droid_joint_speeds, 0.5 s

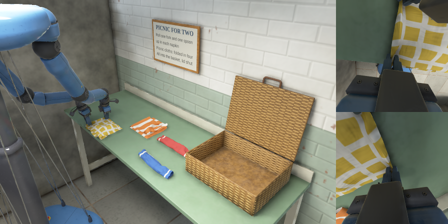R joints -6 25 48 8 -60 -135, 606 -131 847, 21 15 -97, 64 72 25, 6. L joints -31 19 59 5 -69 -2, 490 -54 849, 9 -15 -98, -54 -84 7, 9. Torso joints 839. Base. Camera -879 -1072 1772, 84 26 -47, 28 -96 -3

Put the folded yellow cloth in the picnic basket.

[-0.01, 0.01, -0.01, 0.00, 0.00, 0.01, 0.79, 0.01, 0.00, 0.01, 0.00, -0.01, -0.01, 0.78, 0.000, 0.000, 0.000, 0.000]
